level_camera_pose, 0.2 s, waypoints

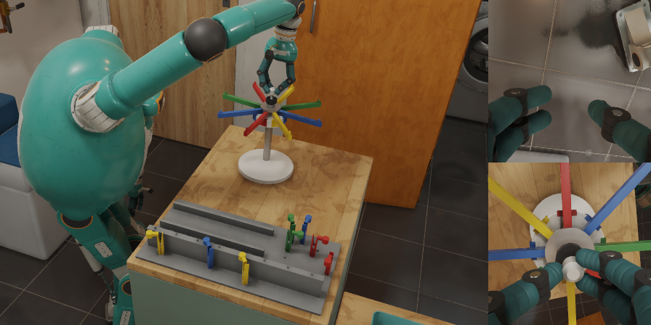R 113 652 1275, -10 99 -4, -88 -7 46, 8, tips 0 -13 145, 12 13 147, -12 12 146. L -399 1457 1661, -6 100 -8, -17 -8 -98, 30, tips 0 24 146, 12 -23 147, -12 -23 147. Base. Camera 1829, 3 58 81, 100 -5 0
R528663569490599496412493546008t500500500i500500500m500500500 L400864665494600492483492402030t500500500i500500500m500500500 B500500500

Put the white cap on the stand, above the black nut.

R528665569489599495412492547000t500507497i500494498m500495498 L401864665494600492483492402030 B500499500
